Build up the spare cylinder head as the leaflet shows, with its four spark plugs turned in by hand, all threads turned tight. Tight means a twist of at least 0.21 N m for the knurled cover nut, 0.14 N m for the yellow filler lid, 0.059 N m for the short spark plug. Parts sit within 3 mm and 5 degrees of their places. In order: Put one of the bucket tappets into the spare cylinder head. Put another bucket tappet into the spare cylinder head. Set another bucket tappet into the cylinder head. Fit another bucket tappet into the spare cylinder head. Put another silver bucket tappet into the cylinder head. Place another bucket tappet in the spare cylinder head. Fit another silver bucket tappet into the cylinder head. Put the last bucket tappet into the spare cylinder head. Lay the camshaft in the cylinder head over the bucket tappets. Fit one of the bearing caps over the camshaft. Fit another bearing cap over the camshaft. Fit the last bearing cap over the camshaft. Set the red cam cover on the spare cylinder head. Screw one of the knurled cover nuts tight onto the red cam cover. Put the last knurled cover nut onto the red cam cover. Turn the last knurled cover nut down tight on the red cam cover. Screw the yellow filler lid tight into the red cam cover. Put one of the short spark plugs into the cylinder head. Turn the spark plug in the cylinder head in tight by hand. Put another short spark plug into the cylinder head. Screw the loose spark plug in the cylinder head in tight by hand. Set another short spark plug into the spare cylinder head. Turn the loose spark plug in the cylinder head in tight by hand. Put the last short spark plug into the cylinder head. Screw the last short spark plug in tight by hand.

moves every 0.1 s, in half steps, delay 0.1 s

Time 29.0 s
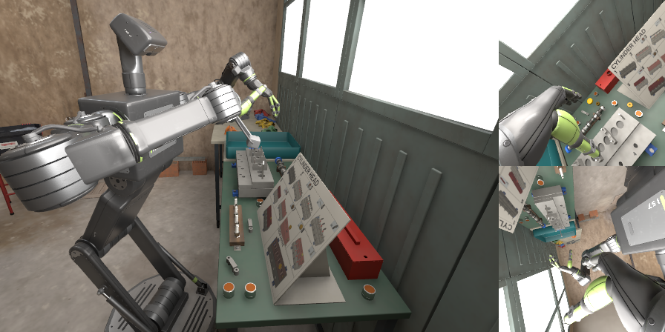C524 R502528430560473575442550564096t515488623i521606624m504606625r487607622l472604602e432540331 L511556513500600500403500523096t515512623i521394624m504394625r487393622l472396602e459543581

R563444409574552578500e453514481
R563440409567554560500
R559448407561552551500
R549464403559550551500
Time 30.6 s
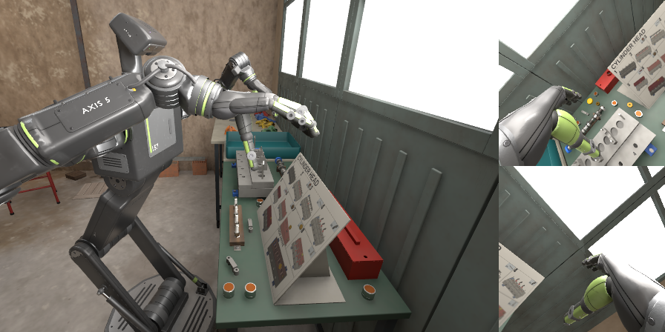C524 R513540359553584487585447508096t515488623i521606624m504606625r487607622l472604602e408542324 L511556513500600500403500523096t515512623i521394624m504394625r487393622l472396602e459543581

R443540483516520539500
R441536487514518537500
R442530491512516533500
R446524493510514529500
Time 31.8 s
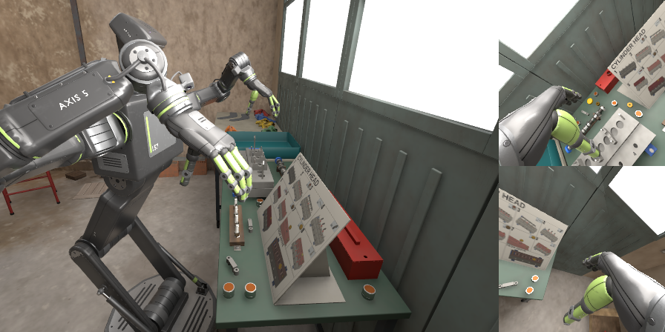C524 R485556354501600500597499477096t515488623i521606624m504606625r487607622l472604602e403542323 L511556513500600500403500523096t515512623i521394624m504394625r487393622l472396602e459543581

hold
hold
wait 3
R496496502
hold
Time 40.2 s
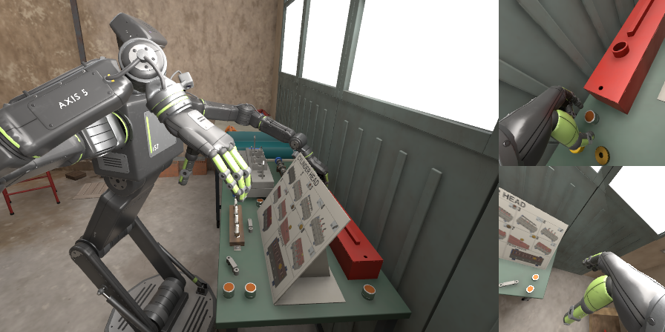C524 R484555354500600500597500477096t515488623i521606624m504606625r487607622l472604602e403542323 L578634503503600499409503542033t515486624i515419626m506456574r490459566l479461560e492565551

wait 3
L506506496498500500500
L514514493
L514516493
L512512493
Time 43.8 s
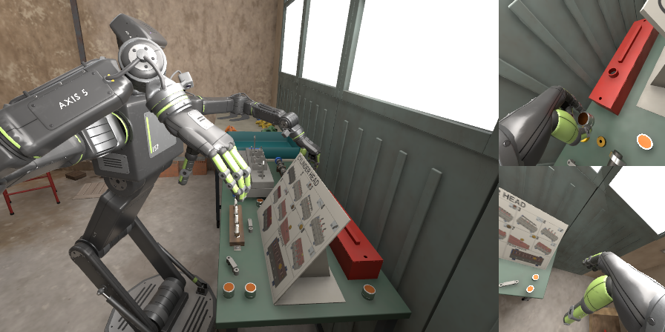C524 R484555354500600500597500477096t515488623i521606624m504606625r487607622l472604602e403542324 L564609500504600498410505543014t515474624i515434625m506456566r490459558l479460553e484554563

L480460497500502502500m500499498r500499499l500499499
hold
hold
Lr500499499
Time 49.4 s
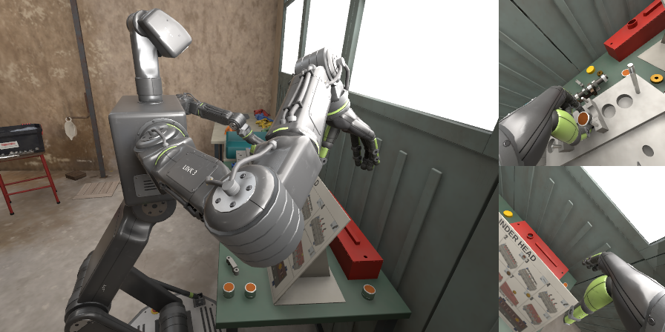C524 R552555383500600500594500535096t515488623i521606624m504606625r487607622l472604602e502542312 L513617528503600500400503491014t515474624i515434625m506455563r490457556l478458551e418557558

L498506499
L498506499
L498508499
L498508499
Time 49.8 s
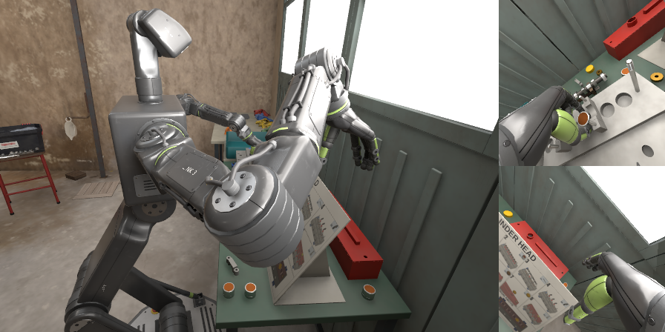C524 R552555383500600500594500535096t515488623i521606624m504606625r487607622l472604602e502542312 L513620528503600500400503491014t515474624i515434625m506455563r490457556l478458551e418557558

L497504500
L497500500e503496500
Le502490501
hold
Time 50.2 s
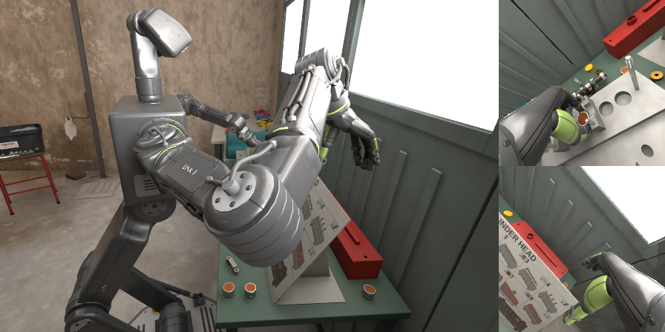C524 R552555383500600500594500535096t515488623i521606624m504606625r487607622l472604602e502542312 L513621528503600500400503491014t515474624i515434625m506455563r490457556l478458551e419558558

hold
hold
Rm500499500
Ri498500500m500485500r500492501l500499501
Ri496500500m500453485r500462496l502480507
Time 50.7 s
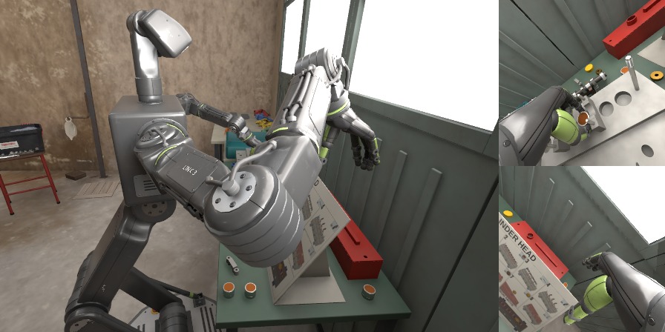C524 R552555383500600500594500535096t515488623i521606624m504606625r487607622l472604602e502542312 L513621528503600500400503491014t515474624i515434625m506455563r490457556l478458551e419557558

Ri495500500m501444465r502437471l505448499
Ri496500500m502456453r502445450l507437472
Rm502481463r502471450l505457453
Rr501494474l502484460
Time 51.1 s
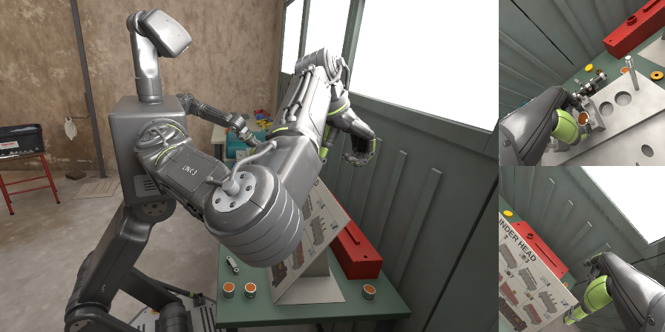C524 R552555383500600500594500535074t515488623i516605624m505549594r489546596l476554602e502542312 L513621528503600500400503491014t515474624i515434625m506455563r490457556l478458551e419557558

Rm501499493l500499483
Rr501500498l501500497
R508512496502496501500t500511501i500483501r500500496l501501496 L498498499t500491498i501508498
R527534490504490501500 Lt501500500i500501500
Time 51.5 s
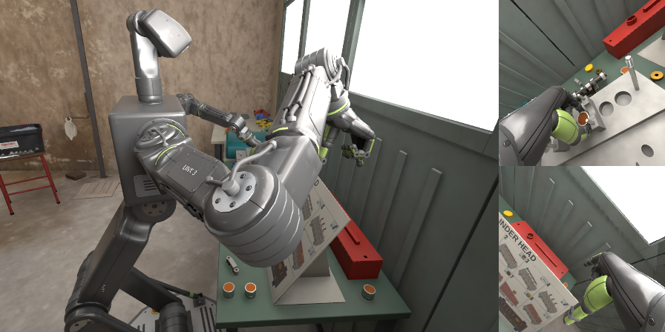C524 R552556383500600500594500535072t515488623i515605624m506544574r490540569l479538563e502542312 L513621528503600500400503491014t515474624i515434625m506455563r490457556l478458551e419557558

R552538484507486500500t500513501i500485501 Lt500502500i500498500
R579518475509484502500t500512500i500489500 Lt500504500i500496500
R596508472508482503500t500513500i500494500 L497482500t500506500i500494500m500501503r500501502l500501501
R599514472508480503500t500511500i500495500 L494456501500498500500i500494500m500501506r500503503l500502504
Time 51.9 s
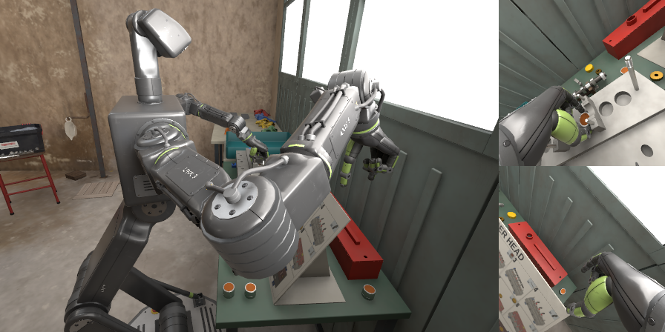C524 R566562379498600505589500545045t515504624i515584625m506544574r490540566l479539559e501545311 L513621528503600500400503491019t515477624i515431625m506455563r490457556l478458551e419557558

R586534475509478502500t500505500i500497500 L486432505500494500500t500503500r500502506l500501503
R568560479509478502500t500499500i500499500 L476416509500490500500m500500506r500501504l501501506
R542582487509480502500t500505500i500493500r500501499 L466410512502488501500m500500506r500500503
R518598493509482502500t500502500i500499500r500501500 L462408514500486503500r500500502l501501504
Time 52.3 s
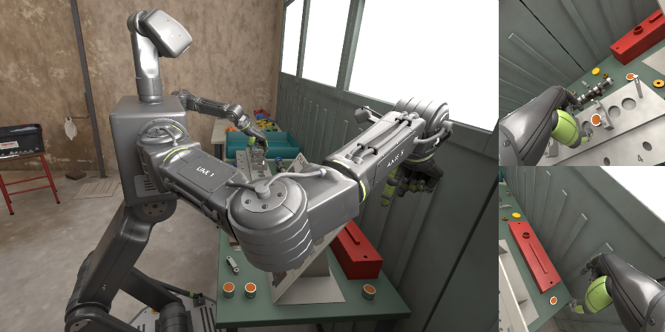C524 R584572374494599510581499559037t515511624i515581625m506544574r490540566l479539559e507547316 L509606530503600500401503486025t515481624i515426625m506456570r490460562l478460556e415553558

R504602498508482503500t500507500i500493500r500500499e496522495 L461410515499486502500r500500502
R498604499508482503500t500499500i500503500r500500501 L461410515499486502500r500500502
R500602500508484503500t500499500 L464412515500486503500r500500502l500500501
R500604500506484505500 L464412515500486503500r500500502
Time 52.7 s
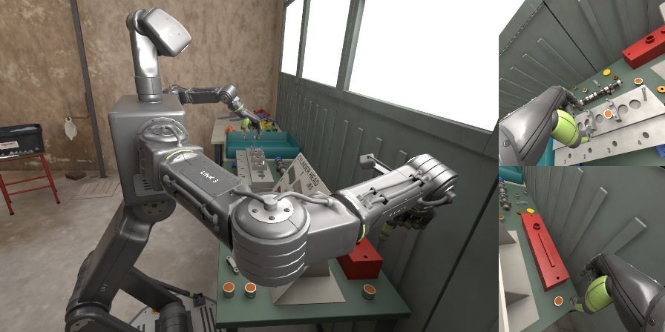C524 R585595373489598514572498569031t515515624i515577625m506544574r490540566l479539559e507552316 L501586533502600500403502475025t515481624i515425625m506456574r490460564l479461559e407549557

R500602500505484504500 L466418512499486502500
R499602502505482504500 L470430513499488502500r500500501
R498600499505484504500e522536527 L478454509499492502500
R498602499505486504500e526540532 L490478503
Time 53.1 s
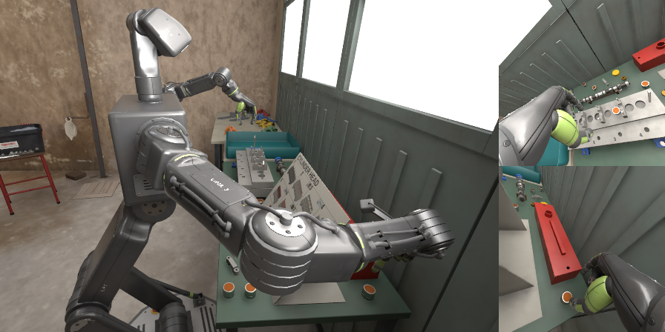C524 R585618374484597517562497578034t515513624i515580625m506544574r490540566l479539559e510560319 L495570536501600500406501466025t515481624i515425625m506456574r490460566l479461560e405546557

R498588499504488501500e520540530
R497568500
R499540502500498500500 L497498500
R497516500
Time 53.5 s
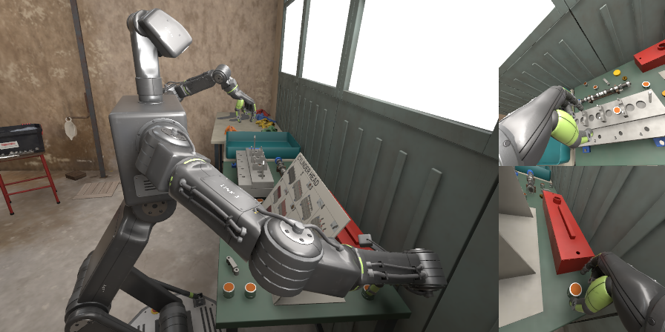C524 R585637373481597518557496582034t515513624i515580625m506544574r490540566l479539559e514568325 L495569536500600500406500465025t515481624i515425625m506456574r490460566l479461560e405546557

R497500500500500500500
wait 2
R498498499
Rt500505500i500495500
R497502498
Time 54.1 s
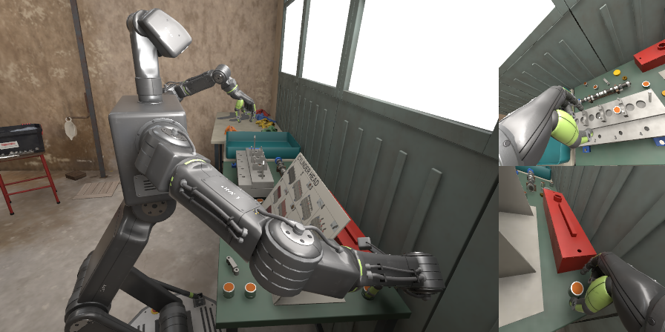C524 R585638374481597518557496582034t515513624i515580625m506544574r490540566l479539559e514569326 L494569536500600500406500465025t515481624i515425625m506456574r490460566l479461560e405546557

R495508496t500505500
R497514498t500504500i500495500
R498516499t500504500i500495500
R500510500t500504500i500495500
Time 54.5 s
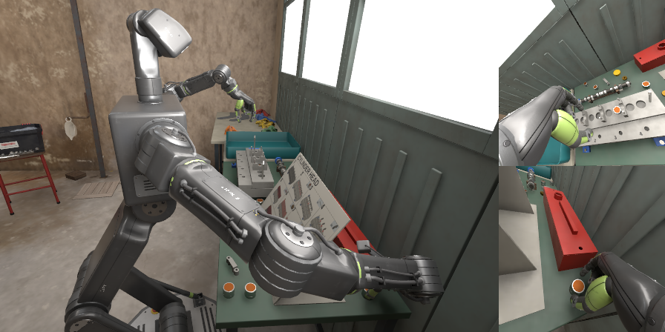C524 R585640373481597518557497582026t515519624i515575625m506544574r490540566l479539559e514570326 L494569536500600500406500465025t515481624i515425625m506456574r490460566l479461560e405546557

Rt500504500i500495500
Rt500504500i500495500
Rt500505500i500495500
Rt500505500i500495500
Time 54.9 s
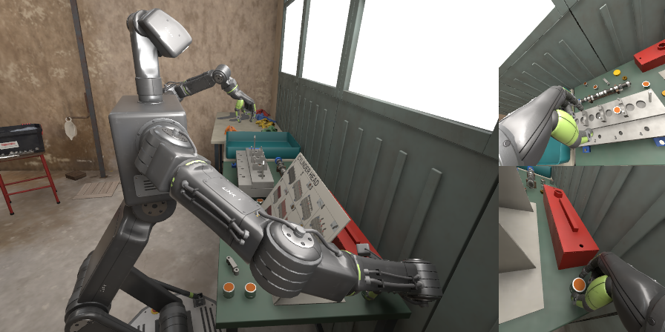C524 R585641373481597518557496582018t515523625i516569625m507544574r490540566l479539559e515571327 L494569536500600500406500465025t515481624i515425625m506456574r490460566l479461560e405546557

Rt500501500i500499500
Rt500507498i500493498m500500499r500500499
Rt501513496i502487496m500500497r500500497l500500497
R497494500t501518495i502483495
R497488500m500500497r500500497
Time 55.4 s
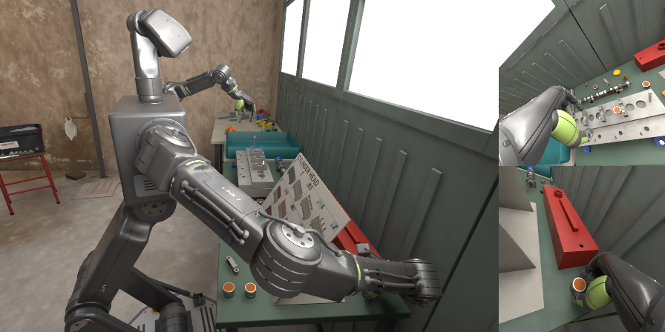C524 R585641373481597518557497582014t515525624i516566625m507544572r490540564l479540558e515571327 L494569536500600500406500465025t515481624i515425625m506456574r490460566l479461560e405546557

R497464500i502483495m500500497r500500497l501501498
R496436502500502500500m500500497l501501498
R496410509500508500500m500500497r500500497l501501498
R494394515500512500500
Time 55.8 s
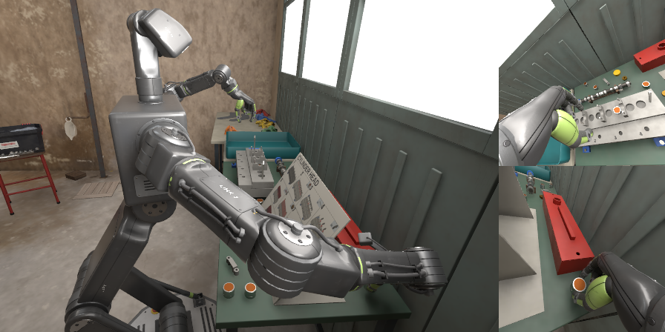C524 R585632373481597518558497581014t515526624i515565625m507544569r490540561l479540555e513568325 L494569536500600500406500465025t515481624i515425625m506456574r490460566l479461560e405546557

R491390518500514500500m500500497r500501497l500500498e485452474
R493390520500514500500e486456479
R493392520500514500500e491460486
R492392524500516500500m500500497r500501498l500501498e494466491
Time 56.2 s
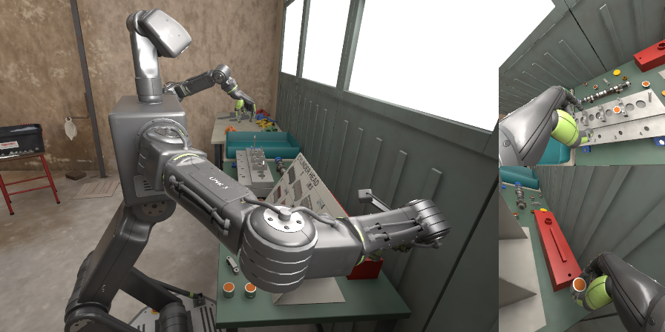C524 R584608378483597520566496575014t515526624i515565625m507544566r490541558l479541553e510558319 L494568536500600500406500465025t515481624i515425625m506456574r490460566l479461560e405546557

R490394530500516500500
R487400540500516500500
R484410558500518500500m500501499r499501499
R479428577500520500500
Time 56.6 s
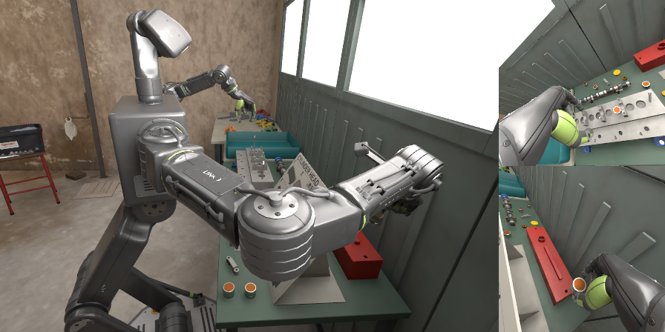C524 R582586386486597522575496566014t515526624i515565625m507544563r490541557l478542551e509552317 L494569536500600500406500465025t515481624i515425625m506456574r490460566l479461560e405546557

R474450591499520502500
R473470600500518500500
R473486605502516501500e534484538
R472494607502516501500e540480550
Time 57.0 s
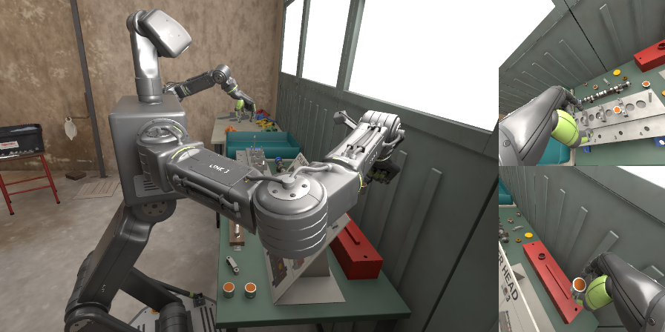C524 R577577406489597523584496555015t515526624i515565625m507545562r490542556l478542551e514548322 L494569536500600500406500465025t515481624i515425625m506456574r490460566l479461560e405546557

R472498604500516500500
R470500603500516500500
R471496606501516498500
R472498604501516498500
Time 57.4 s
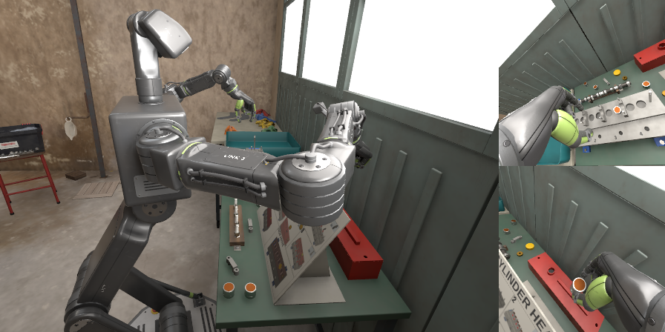C524 R571577429492597524589496545015t515526624i515565625m507545562r490542556l478542551e523545334 L494569536500600500406500465025t515481624i515425625m506456574r490460566l479461560e405547557

R472498604500516500500e539482592
R473498602500516500500e533482595
R475496604501516498500e527484600
R472498604502516501500e521488606
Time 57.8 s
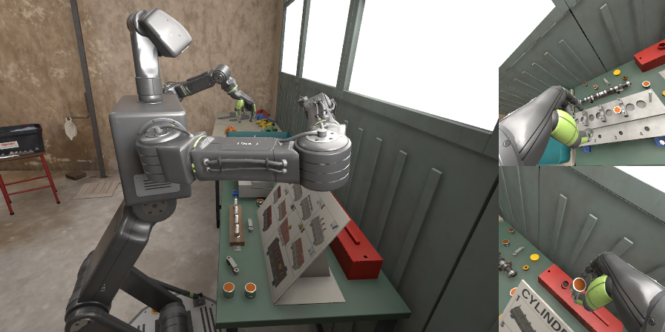C524 R566577453495597525594496534015t515526624i515565625m507545562r490542556l478542551e531541353 L494569536500600500406500465025t515481624i515425625m506456574r490460566l479461560e405546557

R472496604502514501500e511484611
R473496600501514498500
R475498586501514498500
R481496568501512498500
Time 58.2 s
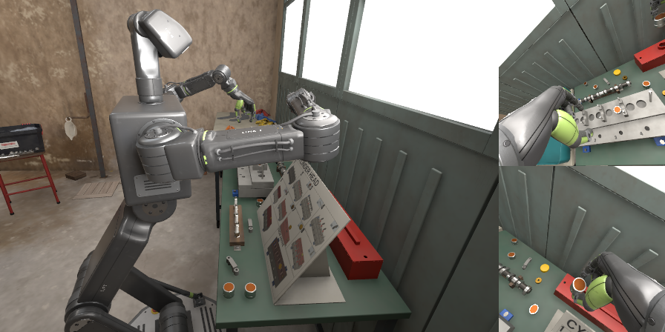C524 R561577473497597526597496525015t515526624i515565625m507545562r490542556l478542551e533538377 L494569536500600500406500465025t515481624i515425625m506456574r490460566l479461560e405547557

R489498537500506500500
hold
hold
R499496494
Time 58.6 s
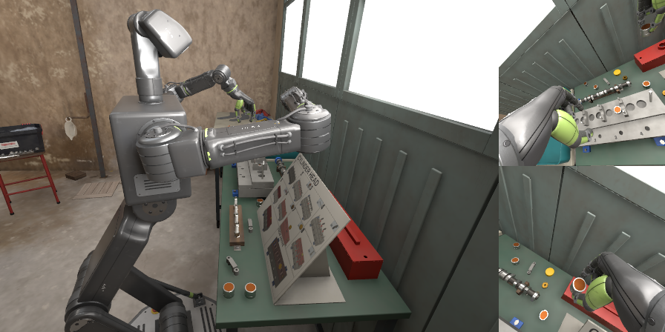C524 R559577483499597526598496520015t515526624i515565625m507545562r490542556l478542551e532538388 L494569536500600500406500465025t515481624i515425625m506456574r490460566l479461560e405547557

hold
hold
B498501505
B494502518
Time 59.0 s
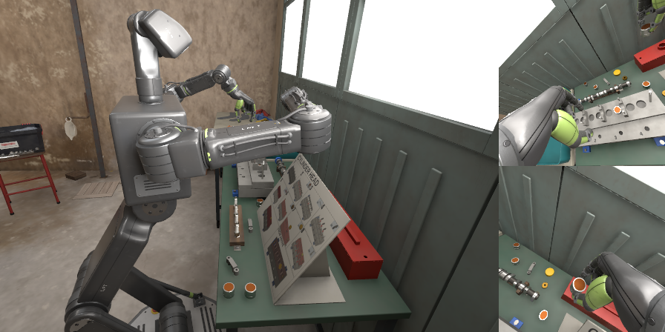C524 R558577483498597526598496520015t515526624i515565625m507545562r490542556l478542551e532538388 L494569536500600500406500465025t515481624i515425625m506456574r490460566l479461560e405547557

B488504536
B483506551
B480507559
B480506558
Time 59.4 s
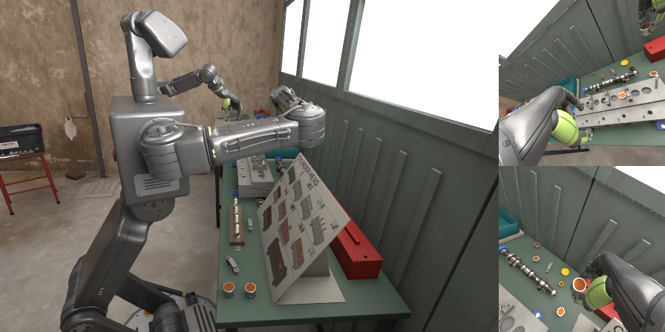C524 R545577498495597526595496531015t515526624i515565625m507545562r490542556l478542551e531538398 L474569543500600500411500454025t515481624i515425625m506456574r490460566l479461560e387547554

B482505551
B487504537
B494502519
hold
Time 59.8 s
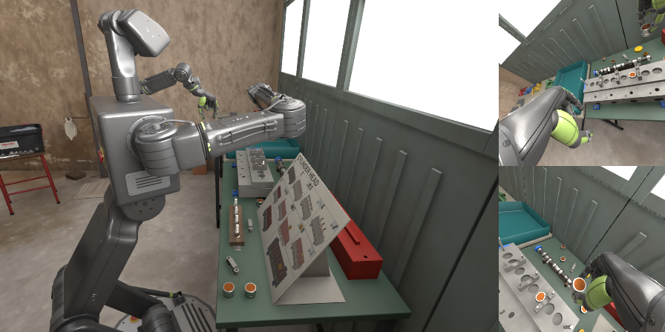C524 R525577513492597525590496544015t515526624i515565625m507545562r490542556l478542551e525538414 L449568548501600500418501442025t515481624i515425625m506456574r490460566l479461560e360546546

hold
hold
hold
hold
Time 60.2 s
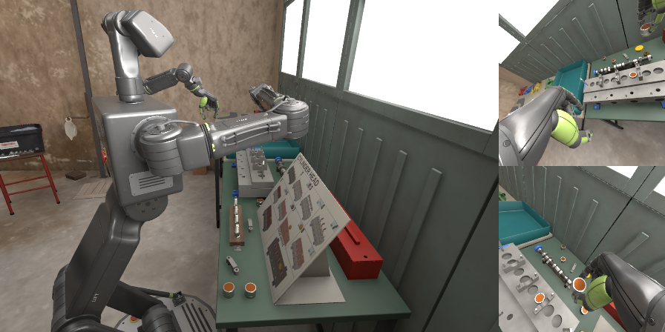C524 R527578513492597525590497544015t515526624i515565625m507545562r490542556l478542551e525538414 L451569548500600500418500442025t515481624i515425625m506456574r490460566l479461560e359546546

hold
hold
hold
hold
